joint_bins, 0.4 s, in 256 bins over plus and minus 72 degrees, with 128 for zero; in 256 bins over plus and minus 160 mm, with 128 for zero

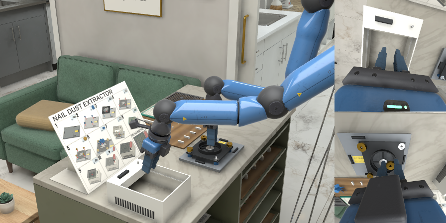R joints -5 4 104 0 -108 -146, 454 -181 93, 0 0 -100, 48 88 0, 23. L joints -13 45 45 9 -74 152, 716 34 131, 23 -20 -95, -64 -77 0, 24. Torso joints 829. Base. Camera 803 1247 864, -11 -91 -40, -99 13 -2

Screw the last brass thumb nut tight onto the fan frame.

116 129 128 128 126 96 34 128 128 128 128 128 128 65 128 128 128 128
